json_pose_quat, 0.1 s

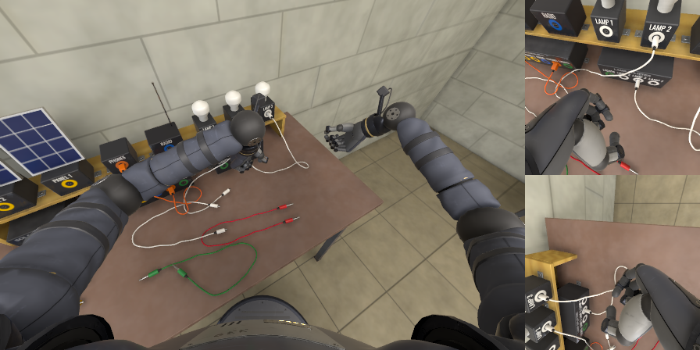R 652 -208 187, 21 94 -25, 27 -30 -91, 7, tips 17 31 106, 18 63 108, 7 44 74, -10 40 66, -21 39 60. L 541 16 174, 16 -50 -85, -35 -83 42, 10, tips 17 -29 107, 18 -65 108, 6 -43 74, -10 -40 66, -22 -39 60. Base. Head 0 53. Camera 125 0 656, 61 0 -80, 0 -100 0
{"right": {"position": [0.652, -0.208, 0.187], "rotation": [0.588, -0.790, -0.047, -0.169], "gripper": 0.007, "thumb": [0.017, 0.031, 0.106], "index": [0.018, 0.063, 0.108], "middle": [0.007, 0.044, 0.074], "ring": [-0.010, 0.040, 0.066], "little": [-0.021, 0.039, 0.060]}, "left": {"position": [0.541, 0.016, 0.174], "rotation": [0.243, 0.949, -0.154, 0.126], "gripper": 0.010, "thumb": [0.017, -0.029, 0.107], "index": [0.018, -0.065, 0.108], "middle": [0.006, -0.043, 0.074], "ring": [-0.010, -0.040, 0.066], "little": [-0.022, -0.039, 0.060]}, "base": [0.000, 0.000, 0.000], "head": [0.000, 0.920]}

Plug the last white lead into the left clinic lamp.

{"right": {"position": [0.652, -0.207, 0.187], "rotation": [0.588, -0.790, -0.048, -0.168], "thumb": [0.018, 0.031, 0.106], "index": [0.018, 0.062, 0.108], "middle": [0.007, 0.044, 0.073]}, "left": {"position": [0.523, 0.032, 0.164], "rotation": [0.234, 0.935, -0.238, 0.118], "little": [-0.021, -0.039, 0.059]}}
